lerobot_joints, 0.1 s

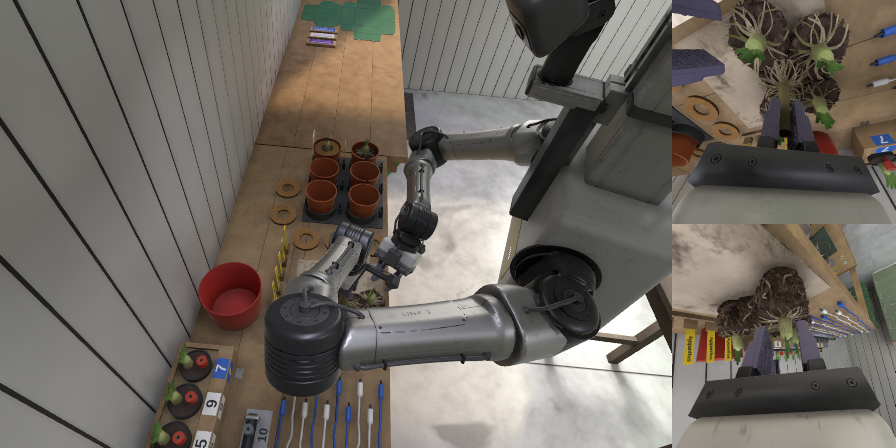R joints 56 21 -91 127 38 -66 32, 313 85 117, 16 58 -80, -97 26 0, 32. L joints 101 39 -124 127 80 -64 79, 383 161 145, 0 0 -100, 17 99 -1, 13. Torso joints 509. Base. Camera 243 640 956, 23 -61 -76, -91 -41 6
{"right_j1.pos": 56.2, "right_j2.pos": 20.5, "right_j3.pos": -91.1, "right_j4.pos": 126.9, "right_j5.pos": 37.8, "right_j6.pos": -66.2, "right_j7.pos": 31.9, "right_grip.pos": 34, "left_j1.pos": 100.6, "left_j2.pos": 39.0, "left_j3.pos": -123.6, "left_j4.pos": 127.5, "left_j5.pos": 80.0, "left_j6.pos": -63.5, "left_j7.pos": 78.7, "left_grip.pos": 14, "t1.pos": 509.2, "forward.pos": 0.0, "left.pos": 0.0, "turn_left.pos": 0.0}

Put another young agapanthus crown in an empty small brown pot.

{"right_j1.pos": 56.1, "right_j2.pos": 20.0, "right_j3.pos": -91.1, "right_j4.pos": 126.0, "right_j5.pos": 37.8, "right_j6.pos": -65.9, "right_j7.pos": 31.7, "right_grip.pos": 34, "left_j1.pos": 101.1, "left_j2.pos": 39.0, "left_j3.pos": -123.4, "left_j4.pos": 127.5, "left_j5.pos": 80.6, "left_j6.pos": -64.0, "left_j7.pos": 78.5, "left_grip.pos": 0, "t1.pos": 509.6, "forward.pos": 0.0, "left.pos": 0.0, "turn_left.pos": 0.0}
